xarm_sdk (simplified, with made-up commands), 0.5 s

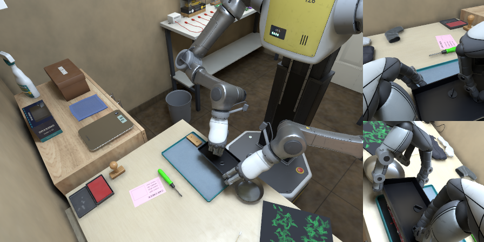R 510 33 69, -2 -6 -100, 82 57 -5, 0, tips 17 43 133, 19 58 135, 7 48 68, -11 46 60. L 521 127 59, -4 -46 -89, -100 0 4, 82, tips 11 -2 134, 26 -100 135, 7 -100 135, -11 -47 60. Base. Camera 919 392 777, -40 -59 -70, -77 63 -8
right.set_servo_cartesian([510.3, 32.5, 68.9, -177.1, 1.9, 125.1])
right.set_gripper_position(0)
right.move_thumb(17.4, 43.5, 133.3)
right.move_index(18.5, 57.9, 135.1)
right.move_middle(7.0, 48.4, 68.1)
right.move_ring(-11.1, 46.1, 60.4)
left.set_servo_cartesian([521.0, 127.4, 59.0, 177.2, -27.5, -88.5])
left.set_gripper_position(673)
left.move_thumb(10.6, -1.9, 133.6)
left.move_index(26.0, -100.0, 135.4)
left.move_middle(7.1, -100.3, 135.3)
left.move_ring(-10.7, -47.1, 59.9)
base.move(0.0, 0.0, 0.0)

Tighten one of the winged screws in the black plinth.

right.set_servo_cartesian([510.5, 33.5, 76.6, -176.9, 1.5, 129.5])
right.set_gripper_position(3)
right.move_thumb(17.4, 42.3, 133.3)
right.move_index(18.3, 59.0, 135.1)
right.move_middle(7.0, 47.7, 68.0)
right.move_ring(-11.1, 45.7, 60.6)
left.set_servo_cartesian([521.1, 127.5, 58.9, 177.2, -27.5, -88.4])
left.set_gripper_position(551)
left.move_thumb(12.6, -33.9, 131.6)
left.move_index(24.9, -84.5, 136.0)
left.move_middle(6.9, -85.0, 134.3)
left.move_ring(-10.6, -46.5, 60.3)
base.move(0.1, 0.0, 0.0)
